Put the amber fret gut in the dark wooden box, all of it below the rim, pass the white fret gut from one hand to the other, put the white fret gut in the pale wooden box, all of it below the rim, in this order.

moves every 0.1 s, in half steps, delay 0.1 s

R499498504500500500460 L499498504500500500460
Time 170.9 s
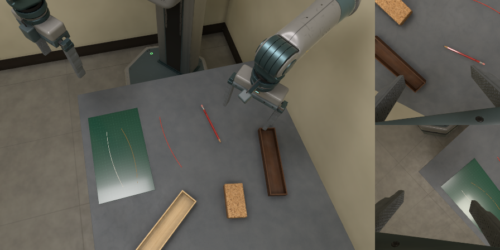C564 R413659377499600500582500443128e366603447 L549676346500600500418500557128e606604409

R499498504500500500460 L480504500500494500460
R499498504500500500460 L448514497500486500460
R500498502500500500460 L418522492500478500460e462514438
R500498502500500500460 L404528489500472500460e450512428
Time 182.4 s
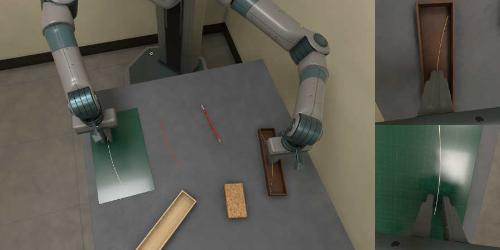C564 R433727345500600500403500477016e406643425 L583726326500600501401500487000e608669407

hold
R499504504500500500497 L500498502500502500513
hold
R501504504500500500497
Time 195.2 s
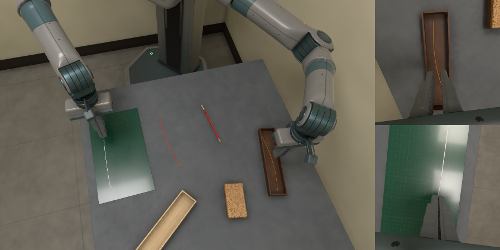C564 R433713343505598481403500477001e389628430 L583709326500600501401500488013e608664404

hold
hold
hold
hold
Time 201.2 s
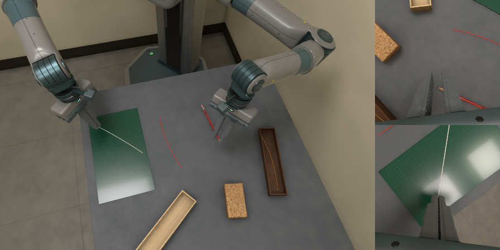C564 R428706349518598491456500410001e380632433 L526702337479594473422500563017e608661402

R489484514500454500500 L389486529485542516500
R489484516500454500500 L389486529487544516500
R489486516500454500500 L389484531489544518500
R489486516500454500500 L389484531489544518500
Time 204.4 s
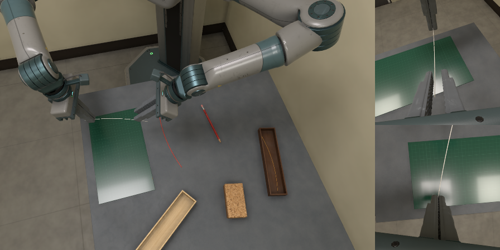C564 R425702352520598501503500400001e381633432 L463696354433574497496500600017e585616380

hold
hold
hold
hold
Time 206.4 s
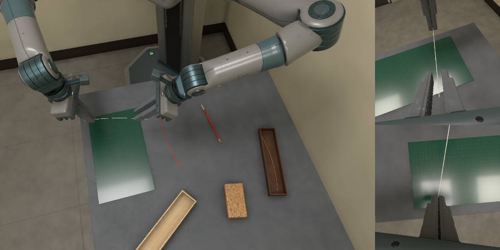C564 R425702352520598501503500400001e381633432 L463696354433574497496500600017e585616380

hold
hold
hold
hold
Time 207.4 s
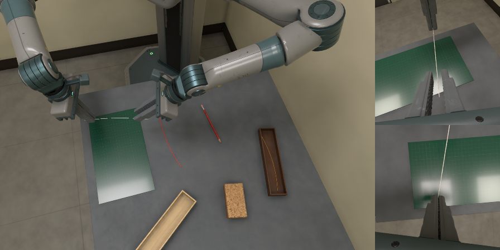C564 R425702352520598501503500400001e381633432 L463696354433574497496500600017e585616380

hold
hold
hold
hold
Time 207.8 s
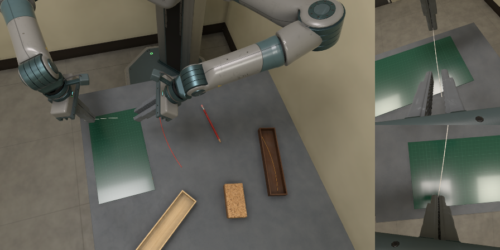C564 R425702352520598501503500400001e381633432 L463696354433574497496500600017e585616380

hold
hold
hold
hold
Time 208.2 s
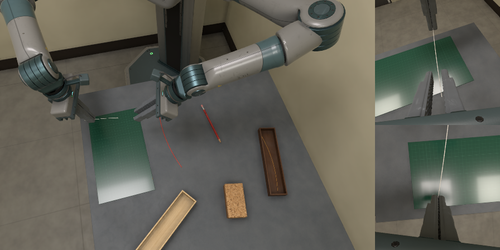C564 R425702352520598501503500400001e381633432 L463696354433574497496500600017e585616380

hold
hold
hold
hold
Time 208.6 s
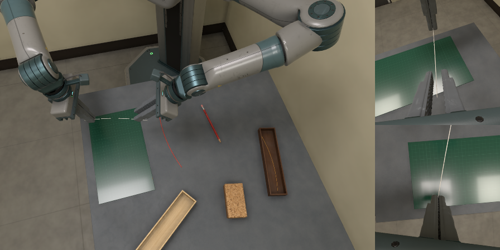C564 R425702352520598501503500400001e381633432 L463696354433574497496500600017e585616380

hold
hold
hold
hold
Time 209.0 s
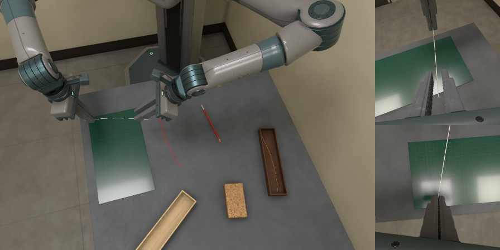C564 R425702352520598501503500400001e381633432 L463696354433574497496500600017e585616380

hold
hold
hold
hold
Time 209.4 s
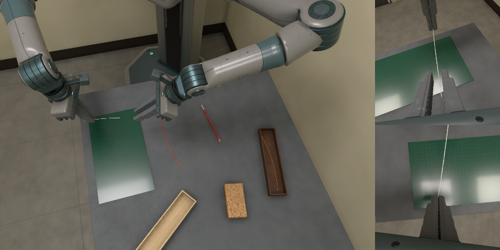C564 R425702352520598501503500400001e381633432 L463696354433574497496500600017e585616380

hold
hold
hold
hold
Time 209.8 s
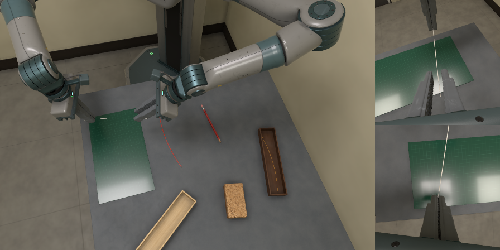C564 R425702352520598501503500400001e381633432 L463696354433574497496500600017e585616380

hold
hold
hold
hold
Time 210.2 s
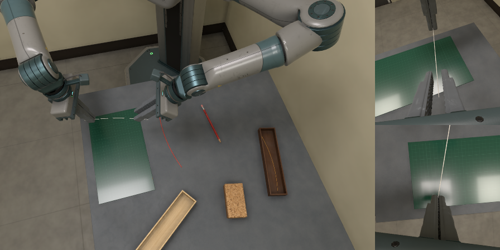C564 R425702352520598501503500400001e381633432 L463696354433574497496500600017e585616380

hold
hold
hold
hold
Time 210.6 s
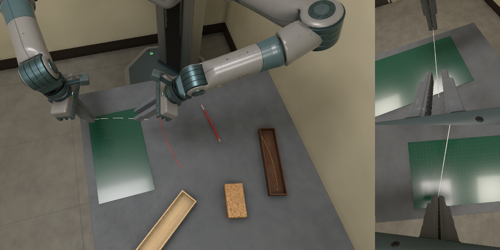C564 R425702352520598501503500400001e381633432 L463696354433574497496500600017e585616380

hold
hold
hold
hold
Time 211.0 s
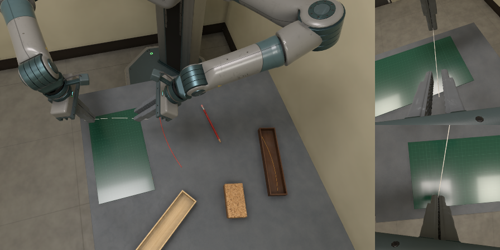C564 R425702352520598501503500400001e381633432 L463696354433574497496500600017e585616380

hold
hold
hold
hold
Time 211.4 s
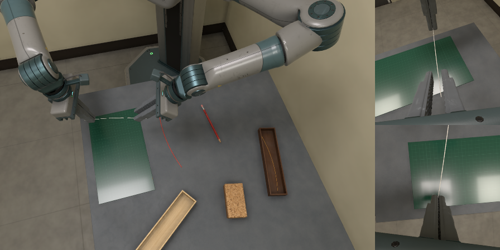C564 R425702352520598501503500400001e381633432 L463696354433574497496500600017e585616380

hold
hold
hold
hold
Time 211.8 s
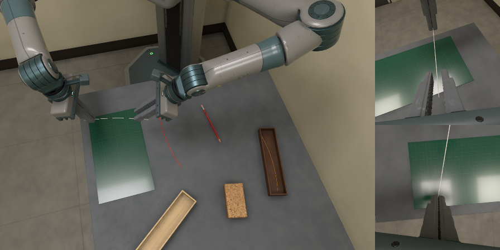C564 R425702352520598501503500400001e381633432 L463696354433574497496500600017e585616380

hold
hold
hold
hold
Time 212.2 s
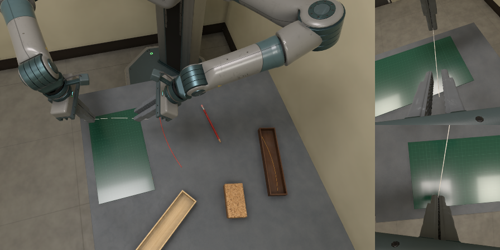C564 R425702352520598501503500400001e381633432 L463696354433574497496500600017e585616380

hold
hold
hold
hold
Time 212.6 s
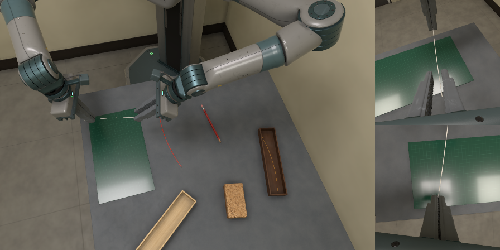C564 R425702352520598501503500400001e381633432 L463696354433574497496500600017e585616380

hold
hold
hold
hold
hold
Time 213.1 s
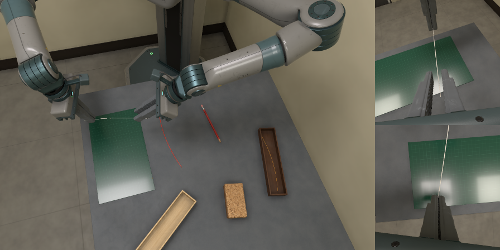C564 R425702352520598501503500400001e381633432 L463696354433574497496500600017e585616380

hold
hold
hold
hold
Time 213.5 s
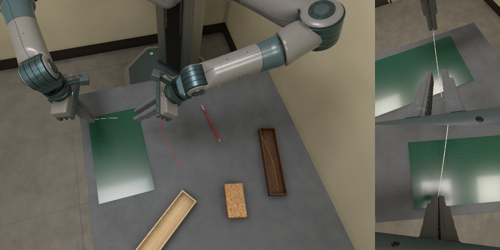C564 R425702352520598501503500400001e381633432 L463696354433574497496500600017e585616380

hold
hold
hold
L487510502501502496500
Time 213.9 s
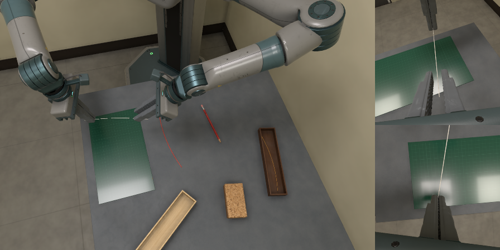C564 R425702352520598501503500400001e381633432 L463696354433574497496500600017e585616380

L473520501501504494500
L467526500499504492500
L469522501499504492500
L482512501
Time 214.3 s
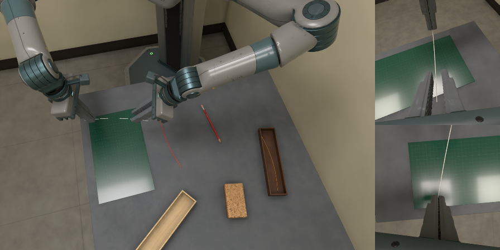C564 R425702352520598501503500400001e381633432 L459699353436577499498500600017e576612376

hold
R501496504498500500500
L499498504500500500497
L499498504500500500496
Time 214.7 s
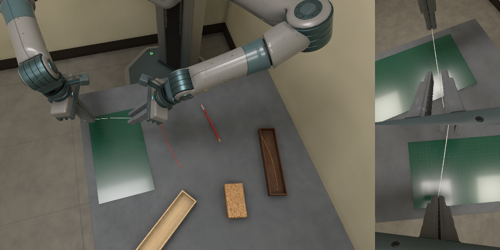C564 R425702353520598501503500400001e381632432 L458701353437578499499500600017e575612375

L497498504500500500497
hold
L499498504500500500497
hold
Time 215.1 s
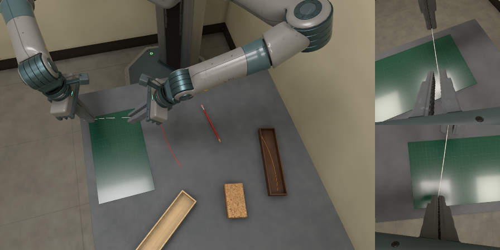C564 R425702353520598500503500400001e381632432 L458701353437578500499500600005e574612375

L499498504500500500497
hold
R499498504500500500525
hold
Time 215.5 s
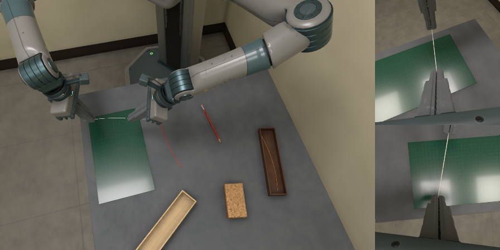C564 R425702353520598500503500400001e381632432 L458701353437578500499499600000e574612375

hold
hold
R497494504
R487474504
R473450505
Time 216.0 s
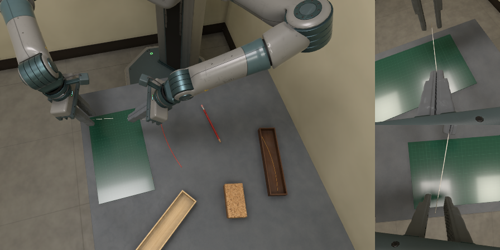C564 R425702353520598501503500400026e380632432 L458701353437577500499499600000e574612375

R451440512
R434446515
R430460518
R438474515
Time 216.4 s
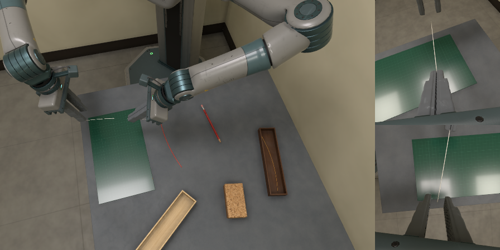C564 R418694353520598500503500400026e377628435 L458701353437577500499499600000e574612375

R459484511
L502498502
hold
hold
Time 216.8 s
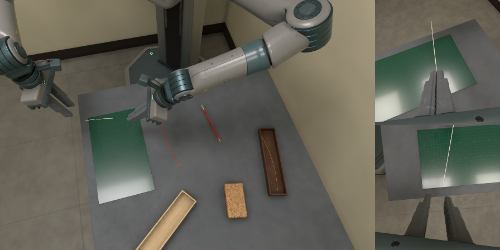C564 R410691355520598500503500400026e372627437 L458701353437578500499499600000e575612375

hold
hold
L515498470500488500500
L532502435500478502500
L550504399500466502500
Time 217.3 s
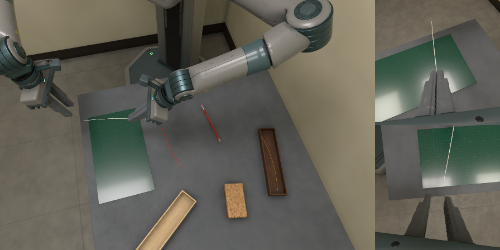C564 R410691355520598501503500400026e372626437 L458701352437578499498499600000e575612375

L559508383500458502500
L563508373498454502500
L564510369498454502500
L566514368498454502500
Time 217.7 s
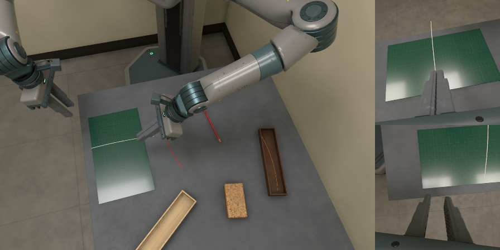C564 R410691355520598501503500400026e372626437 L468702334437577485476499597000e579614377

L568516368498454502500
L568518368496452501500
L567520372496454501500
L565522375496454501500
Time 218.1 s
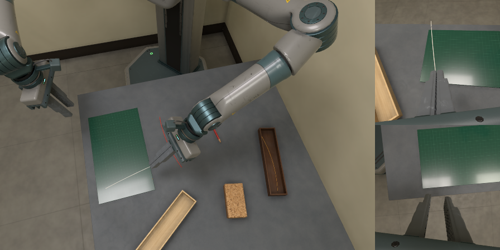C564 R410691355520598501503500400026e372626437 L479705311443576469451499587000e579615377

L564522381496456501500
L557520394496460501500
L549518409498466502500e444492472
L540514426498472500500e450496475
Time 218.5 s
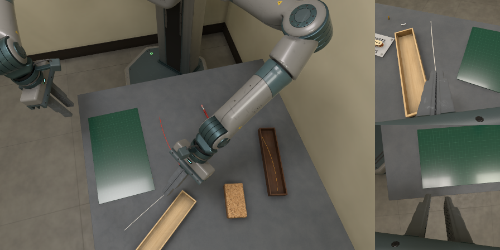C564 R410691355520598501503500400026e372626437 L491710289452574453429499571000e571612373

L531510442498478500500e457500478
L520504465e468500484
Le479500490
hold
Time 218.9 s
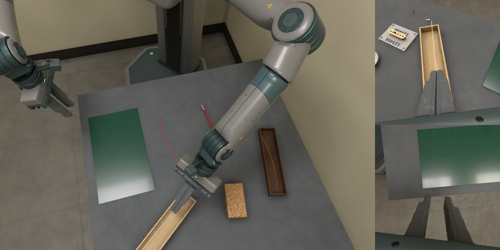C564 R410691355520598501503500400026e372626437 L496712280458574448422499562000e567612371

hold
hold
hold
hold
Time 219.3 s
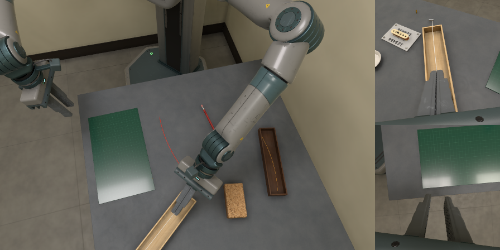C564 R410691355520598501503500400026e372626437 L496712279458574447421500562000e566611370

hold
L497498506
hold
hold
hold
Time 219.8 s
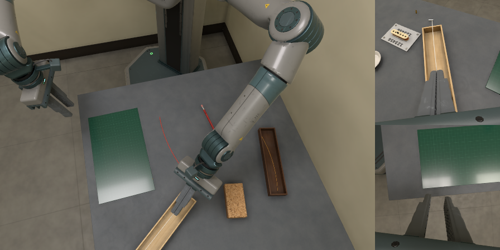C564 R410691355520598501503500400026e372627437 L496712279458574447421500562000e565611370

L501514506
L501532506
L499546506e447502476
L499548506e408480471
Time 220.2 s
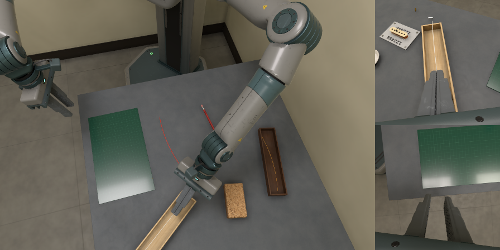C564 R410691355520598501503500400026e372627437 L497717279458574447421500562000e562611369

Re509498495 L497540506e407478473
L499530504e429490479
L501520504e464506487
L501512504500498500513e483512491
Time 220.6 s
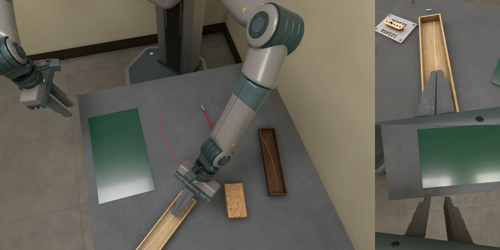C564 R410691355520598501503500400026e372626437 L496722279458574447422500562000e551608366

Le493512495
hold
L497498506
hold
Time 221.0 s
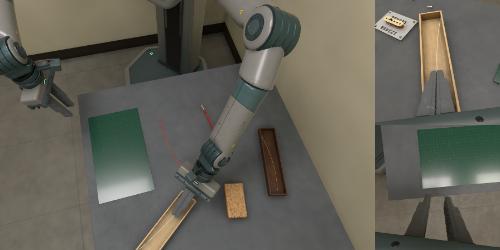C564 R410691355520598501503500400026e373626437 L497724279459574447421500561000e549608365

hold
hold
hold
L509478518
L517456527
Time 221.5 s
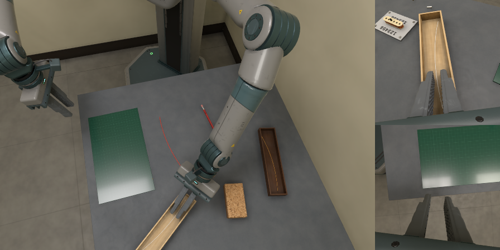C564 R410691355520598501503500400026e372626437 L497724280459574447421500561013e549608365

L522426534
L518410534
L512406524
L505412517
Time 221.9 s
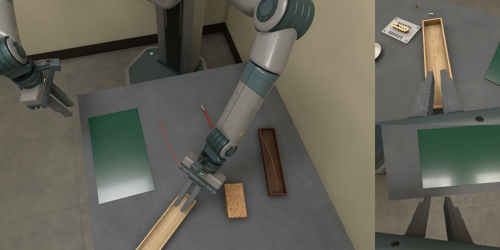C564 R410691355520598501503500400026e372626437 L500710284459574447421500561013e558599372

L502426511
L499440508500502500500
L497462506
R497498504 L497480506
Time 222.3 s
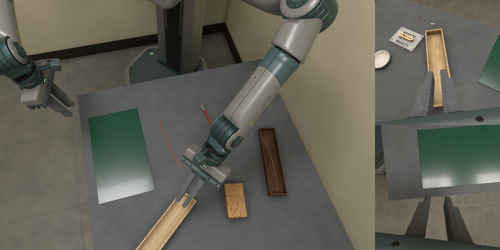C564 R410691355520598501503500400026e373626437 L501700285458574447421500562013e571601377

hold
hold
hold
hold
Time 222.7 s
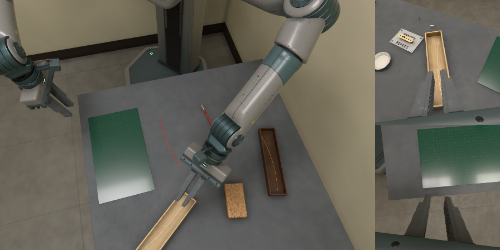C564 R410691355520598501503500400026e373626437 L501699285458574447421500562013e572601377

hold
hold
hold
hold
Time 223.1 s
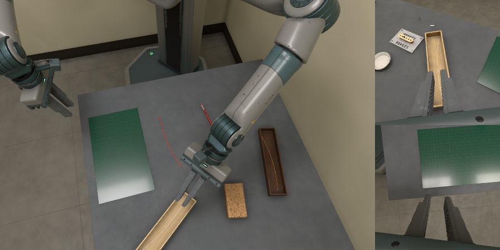C564 R410691355520598501503500400026e373626437 L501699285458574447421500562013e572601378

hold
hold
hold
hold
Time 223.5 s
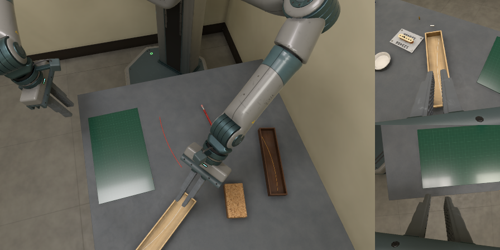C564 R410691355520598501503500400026e373626437 L501699285458574447421500562013e572601378

done
